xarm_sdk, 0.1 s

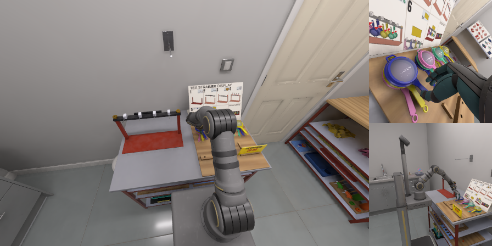R 535 -65 875, 0 0 -100, 24 -97 0, 23, tips 13 22 104, 18 56 105, 3 58 105. Base. Head -8 47. Camera 19 148 1554, 67 -9 -73, -14 -99 0
arm.set_servo_cartesian([534.6, -65.0, 875.2, 180.0, 0.0, 14.0])
arm.set_gripper_position(243)
arm.move_thumb(12.6, 21.7, 104.2)
arm.move_index(17.8, 56.5, 105.4)
arm.move_middle(3.4, 58.3, 105.1)
base.move(0.0, 0.0, 0.0)
head.move(-8.0, 47.1)

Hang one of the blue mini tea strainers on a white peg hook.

arm.set_servo_cartesian([534.3, -64.5, 858.7, 179.9, 0.0, 13.5])
arm.set_gripper_position(208)
arm.move_thumb(12.7, 24.5, 103.7)
arm.move_index(17.8, 54.5, 104.7)
arm.move_middle(3.4, 56.9, 104.6)
base.move(0.0, -0.2, 0.0)
